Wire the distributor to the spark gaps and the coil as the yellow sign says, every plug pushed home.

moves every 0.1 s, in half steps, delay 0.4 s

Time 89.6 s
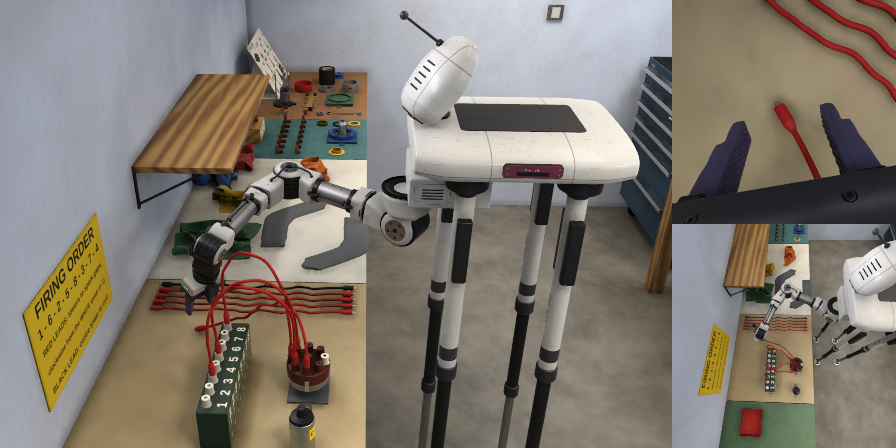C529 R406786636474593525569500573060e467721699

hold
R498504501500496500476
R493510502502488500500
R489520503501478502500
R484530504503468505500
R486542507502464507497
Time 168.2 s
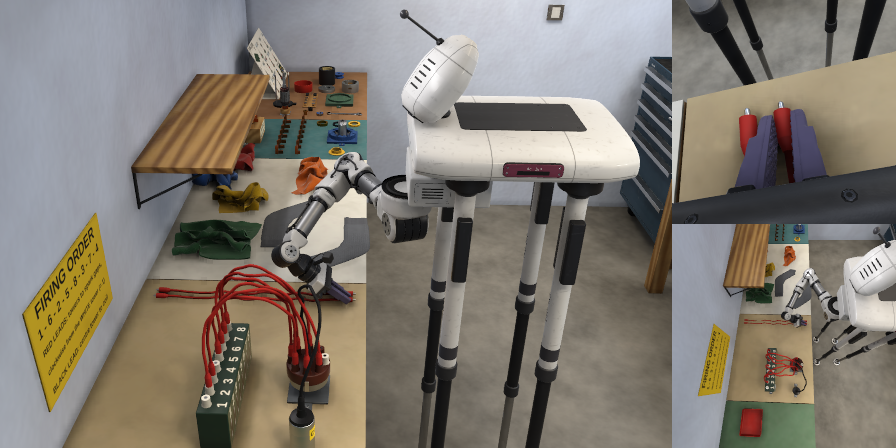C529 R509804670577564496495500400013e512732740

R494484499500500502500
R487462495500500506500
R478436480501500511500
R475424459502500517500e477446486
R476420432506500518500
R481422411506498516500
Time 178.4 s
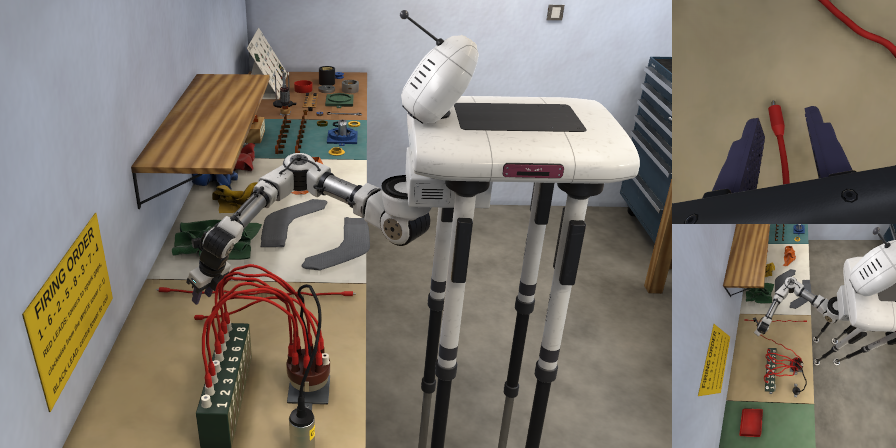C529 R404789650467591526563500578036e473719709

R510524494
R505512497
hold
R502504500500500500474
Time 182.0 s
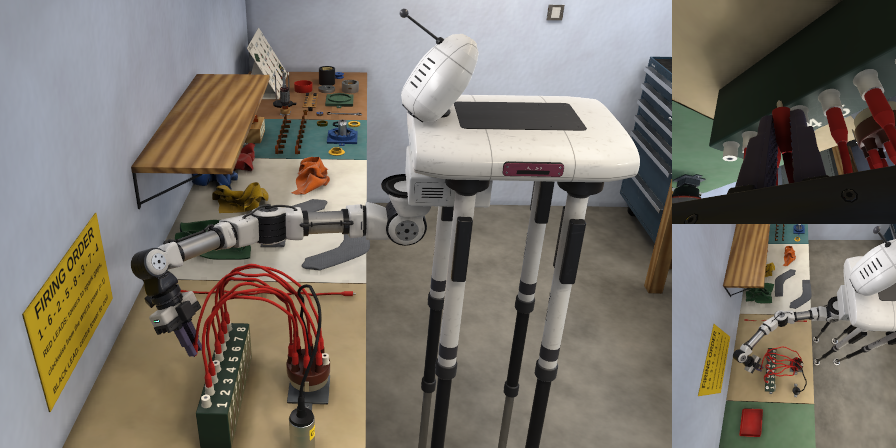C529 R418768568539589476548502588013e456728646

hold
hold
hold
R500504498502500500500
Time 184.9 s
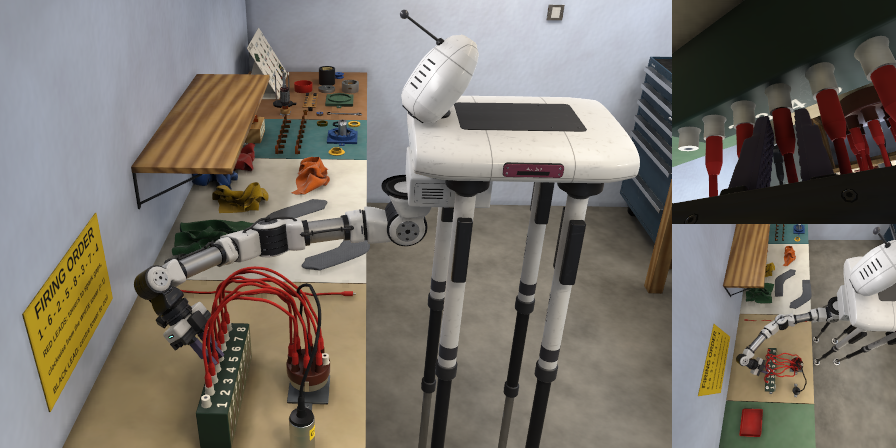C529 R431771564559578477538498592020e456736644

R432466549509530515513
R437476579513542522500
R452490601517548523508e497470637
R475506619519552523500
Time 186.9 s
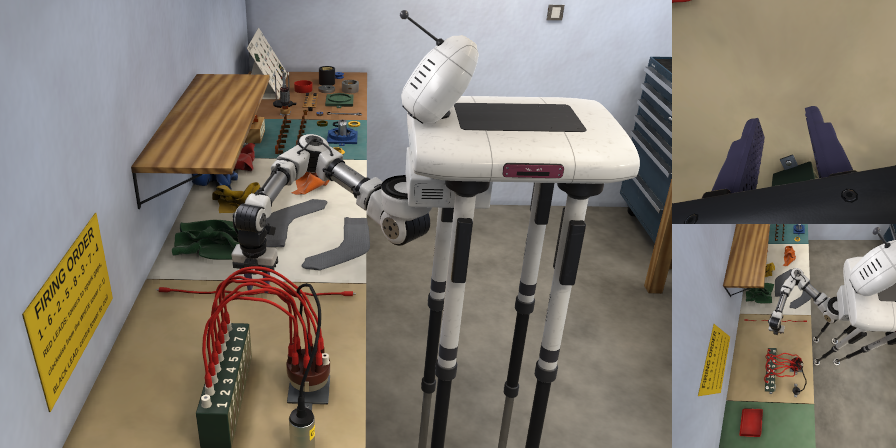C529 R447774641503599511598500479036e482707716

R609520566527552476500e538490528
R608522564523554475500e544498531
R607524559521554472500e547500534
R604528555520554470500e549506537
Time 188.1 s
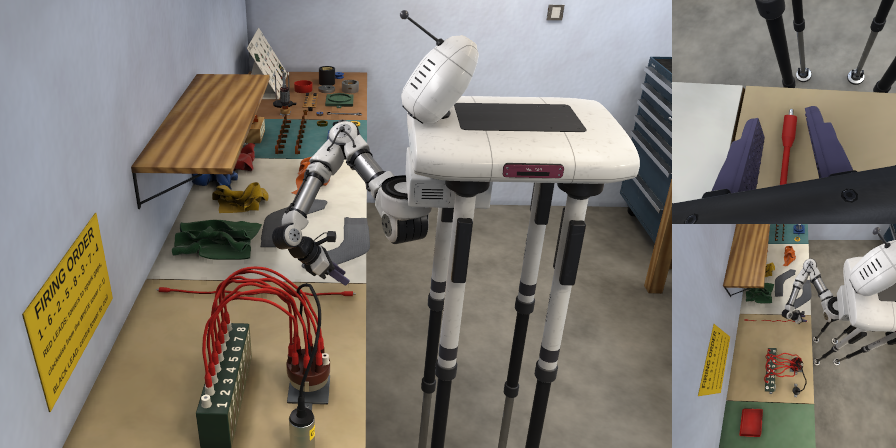C529 R507790677569570517524500403036e507705734

hold
R500512500500508502500
R502524500500518502490
R504538501500524502500
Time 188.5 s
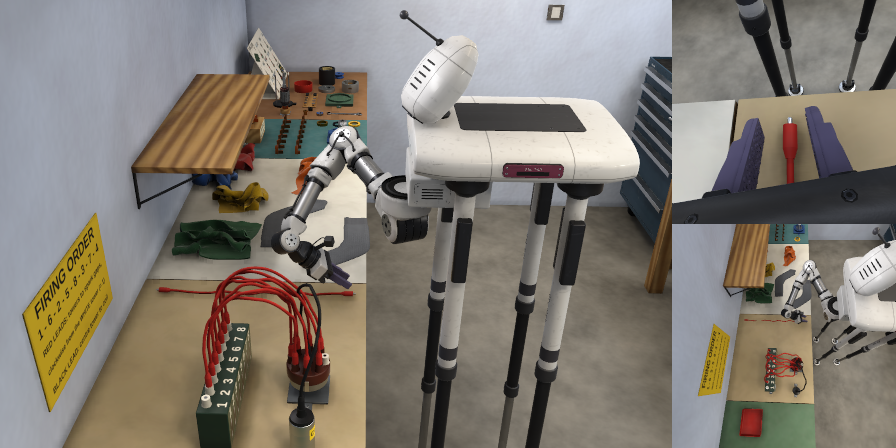C529 R509793677576564509512500401036e508709736

R502546500500520500500
R500542500500512500500
R500530502
R500514500
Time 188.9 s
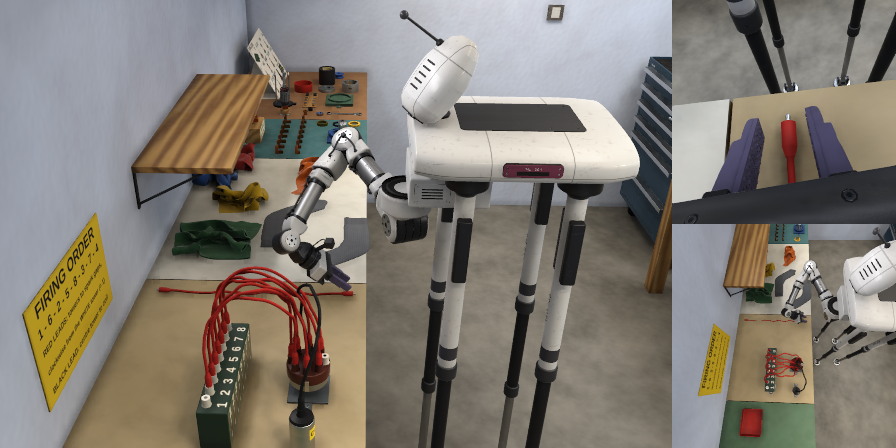C529 R509796677576565503504500400036e510710737

hold
hold
R500502500500500502474
hold
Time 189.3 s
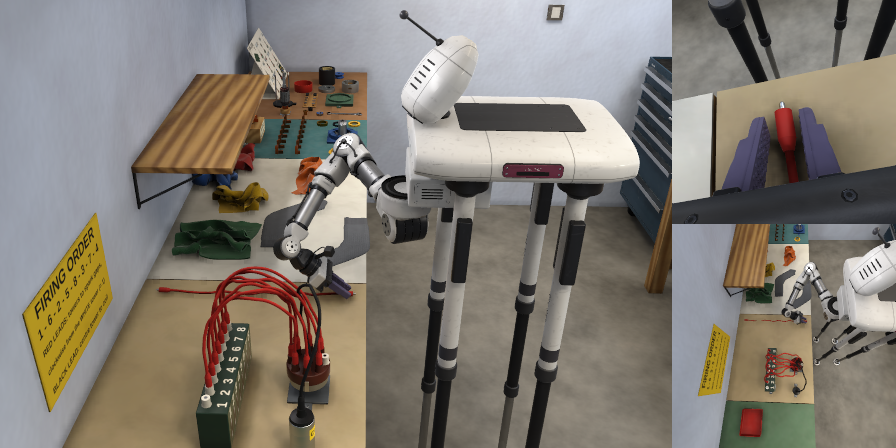C529 R510803678576565497497500400026e512716739

hold
hold
hold
hold
hold
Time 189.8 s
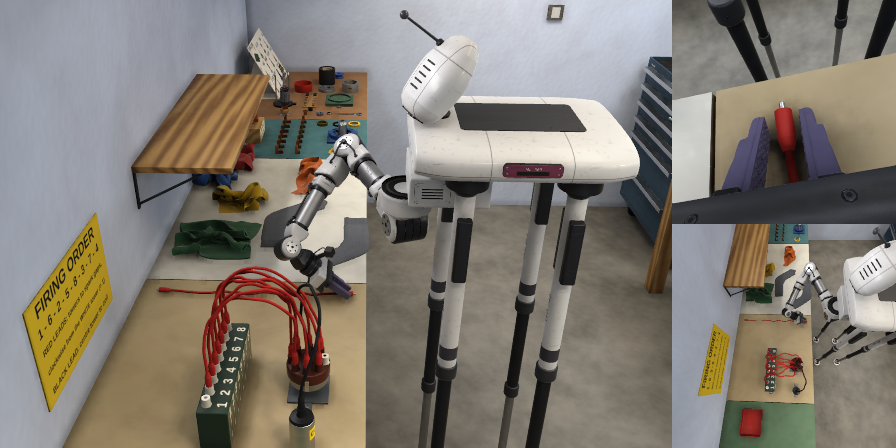C529 R510804678576565498497500400026e512716739

hold
R492482498e500482498
R485460494499502504500e505464495
R477434478502500509500
R474422456502498515500
R475418428502496515500e478474482
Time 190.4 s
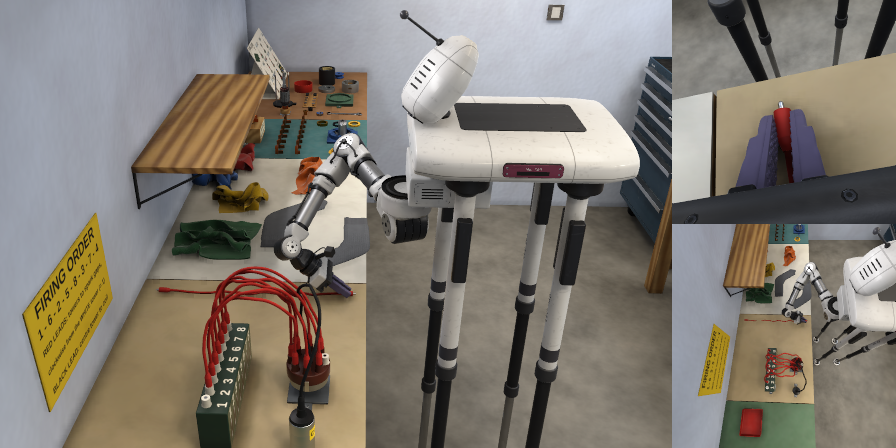C529 R510804678576565498497500400012e512716739

R480422406502496515500e458490477
R485430393503494513500e433490463
R491434388505494514500e418502455
R495440386505494514500e411500443
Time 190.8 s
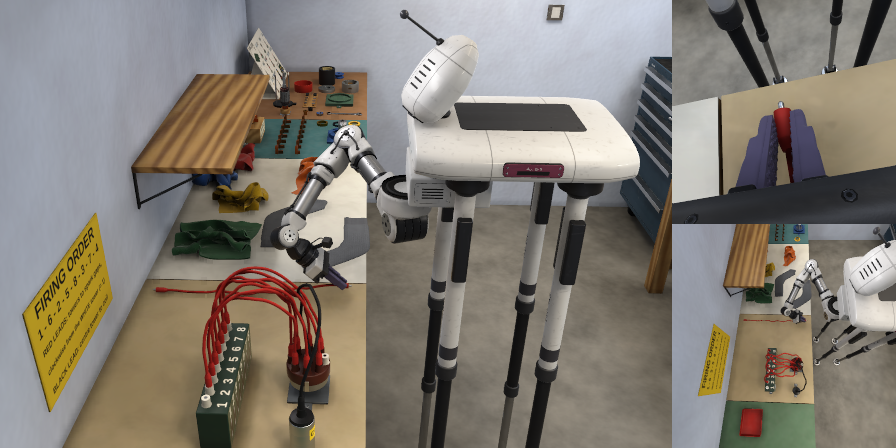C529 R506792674572569498497501400012e511707737

R499442386504492516500e408502432
R505446390505492520500e409490418
R511450389506492524500e409496409
R516456393505494530500e417488401
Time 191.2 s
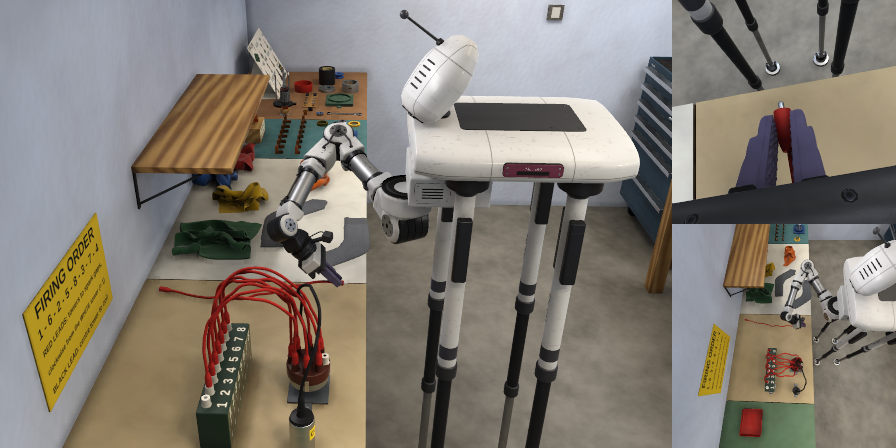C529 R502778654564577503501504400012e500705730

R520466396503496536500e424488391
R523476401503500540500e434482383
R522486402502502542500e435496371
R520494404499506545500e447490365
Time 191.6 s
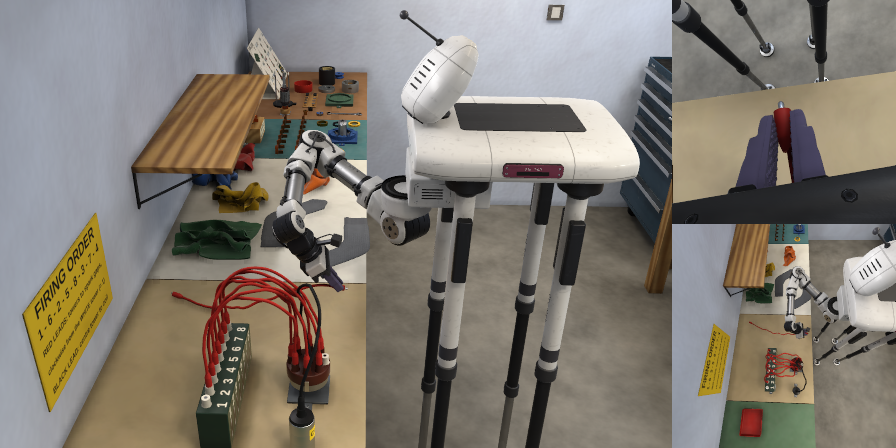C529 R502768634555583509505508400012e482704714

R515502407496508549500e458490360
R505508413495510552500e473486359
R494510416495512554500e483492360
R478512422494514556500e500482368
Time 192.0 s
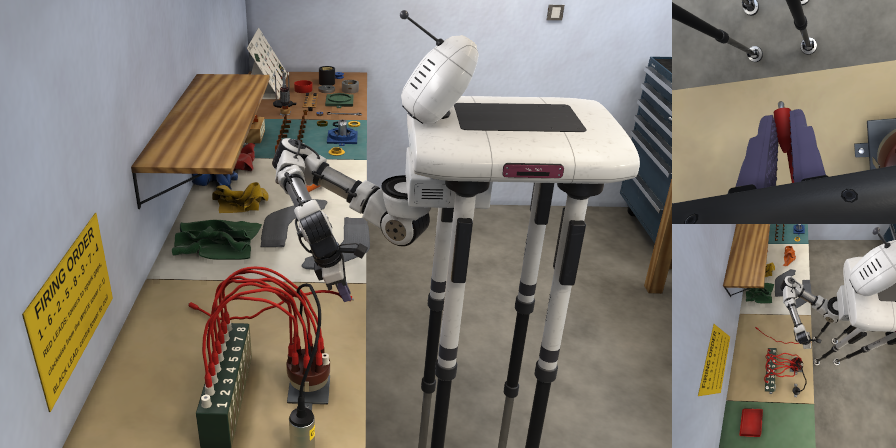C529 R506762613532594513505512401012e467701691

R465512432496514557500e517464381
R453512441498512559500e521472390
R447514448500512560500e524482395
R448518460501510554500
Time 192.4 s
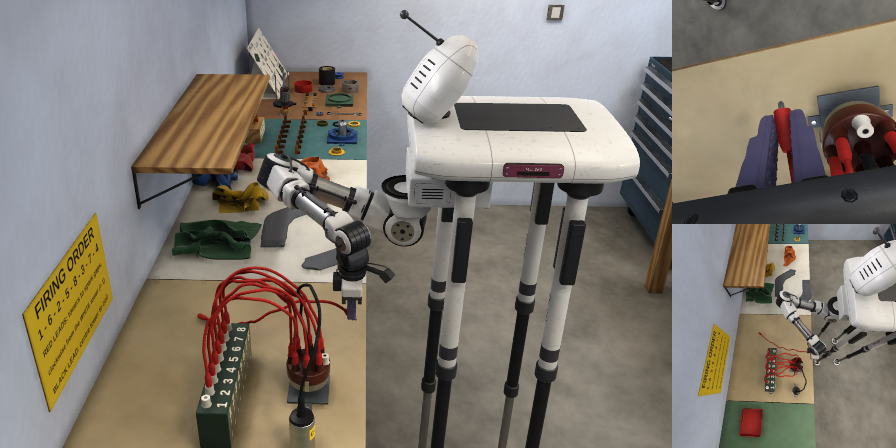C529 R508763593495599510494510401012e461699662

R451522471502508544500
R465524485502506532500
R479522495503504521500
R490514500
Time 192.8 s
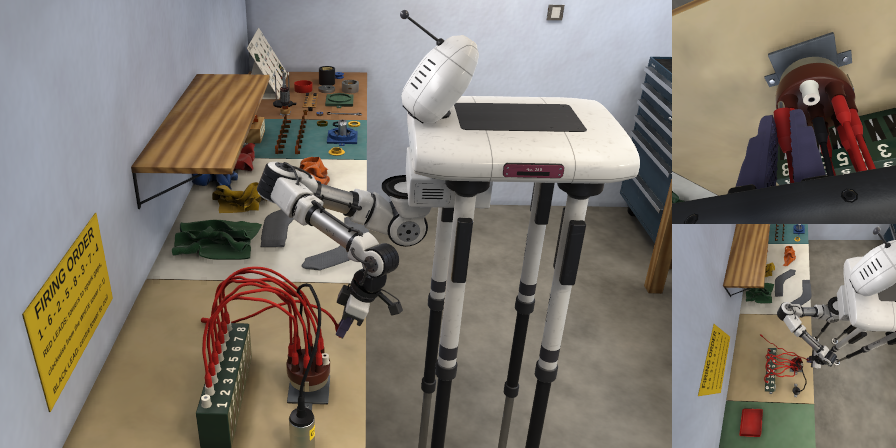C529 R501765582462592510484504401012e465695639

hold
hold
hold
hold
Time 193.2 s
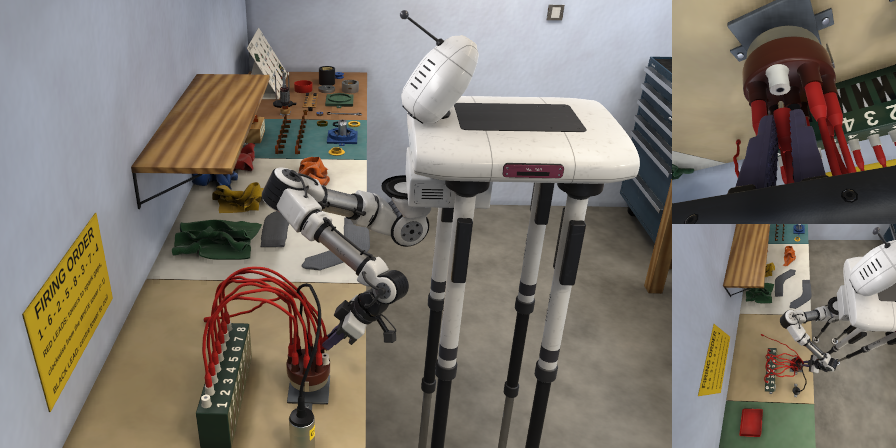C529 R493769576438577514478500403012e469693627

hold
hold
R500506500501500502500
R500512500
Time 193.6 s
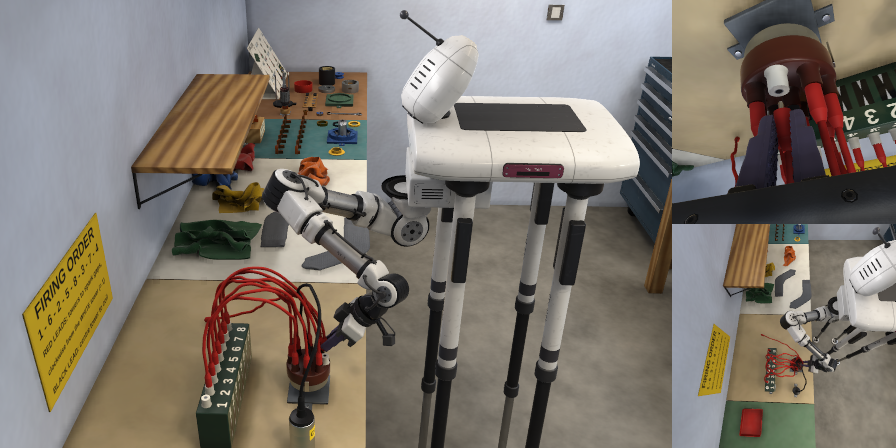C529 R492770576437576514478500403012e469693627

R500512500
R500510500500500502500
R500510500
R500512500
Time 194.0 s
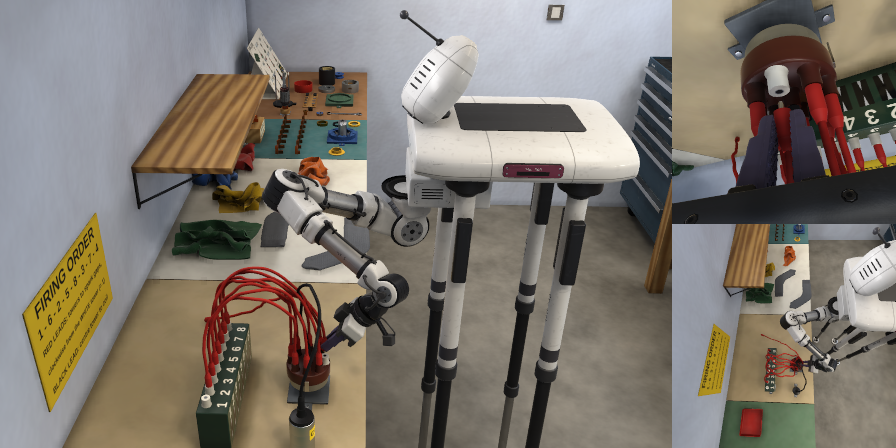C529 R492770576437576514478500403012e469694627

R500514500500500498500
R500520500499500496500
R500526500500500494500
R500532500500500492500e490512506
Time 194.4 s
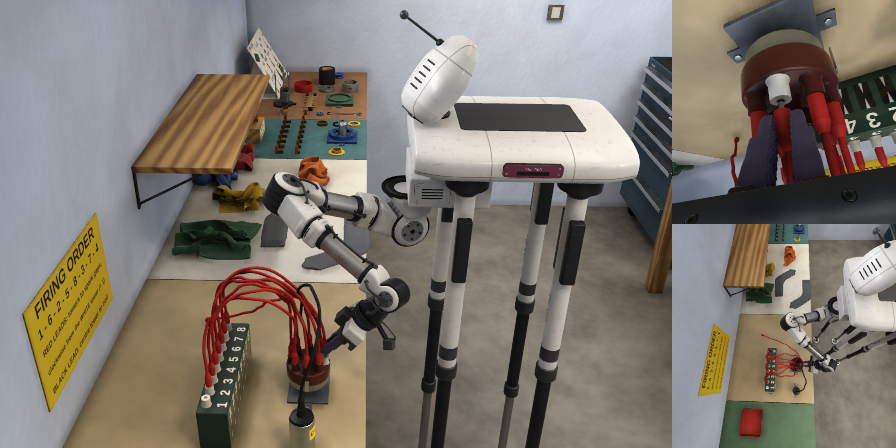C529 R492773576435575514478499403012e469695625

R498536500
R498540501500498490500
hold
hold
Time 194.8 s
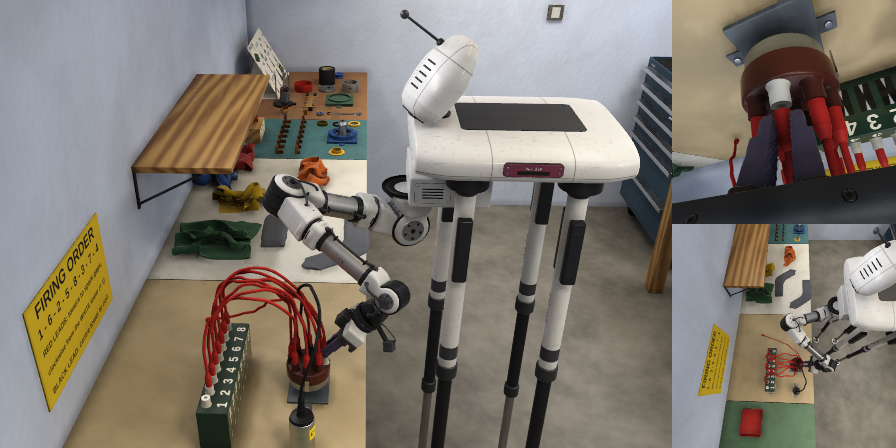C529 R492774576435575514477499403012e469696624

R498532501499500489500
hold
R500530500
R500518500500500494500
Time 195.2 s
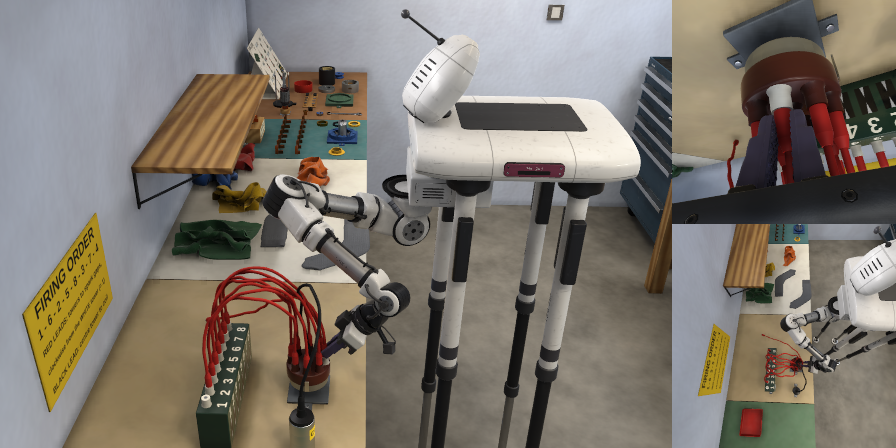C529 R492775576435575514478500403012e469696624

R500508500500500498510
R500504500500500498508
hold
hold
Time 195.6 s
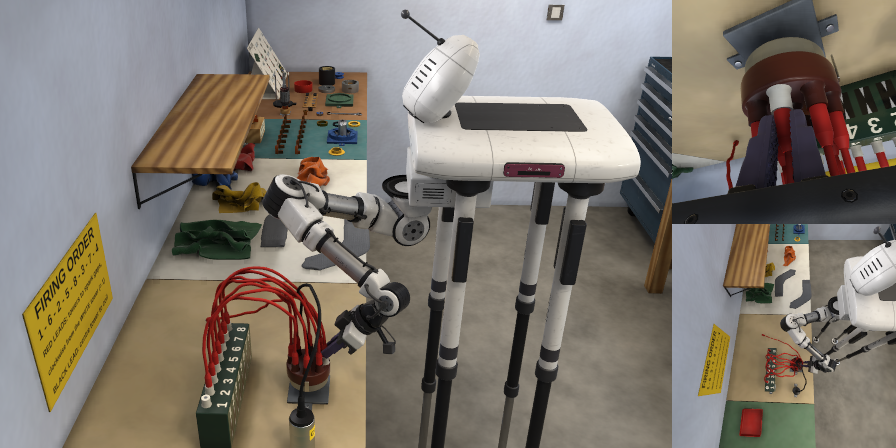C529 R492775576435575514478499403012e469696624

R504498499
R522488495
R539476491500496498500
R550472490499482489500e509484496
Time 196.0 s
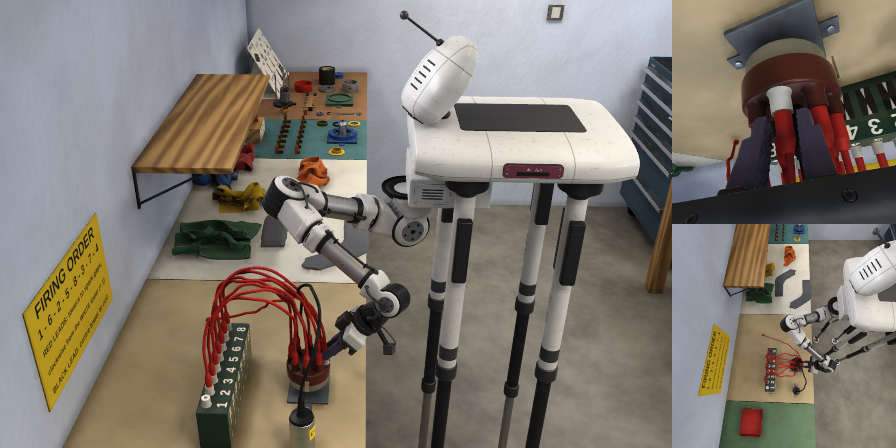C529 R492775576435575515478500403022e469697624

R549472492499464479500e495486528
R544476505501450463500e472500573
R537480517506446452507
R524484537514446444500
